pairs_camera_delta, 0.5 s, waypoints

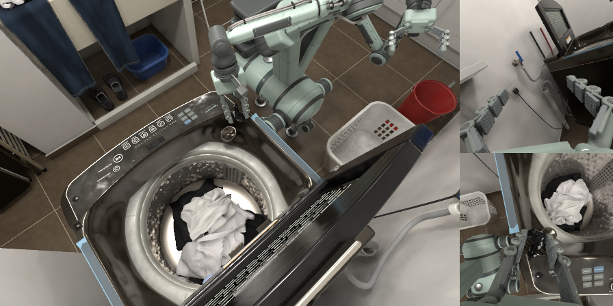R 23 -120 776, 20 58 79, -95 31 1, 38. L 569 -305 759, -28 90 -32, -92 -16 37, 116. Camera 1632, 1 -40 -92

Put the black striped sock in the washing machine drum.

R: position x=-8 y=+10 z=-38 rotation rx=+0.0 ry=+0.0 rz=+0.1 grip=-10
